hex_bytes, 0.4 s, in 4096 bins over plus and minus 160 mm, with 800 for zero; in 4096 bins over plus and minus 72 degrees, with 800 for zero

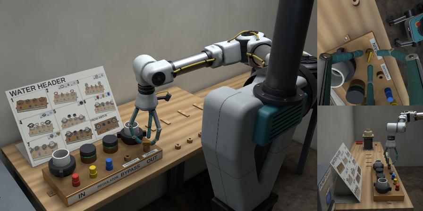R -35 692 1027, 0 100 0, -23 0 -97, 39, tips 0 -26 199, 22 13 199, -22 13 200. Base. Camera 787, 1 47 88, 100 -1 0

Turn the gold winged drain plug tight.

8017F88567FF7FE778C7D800800800800800800800800800800800800
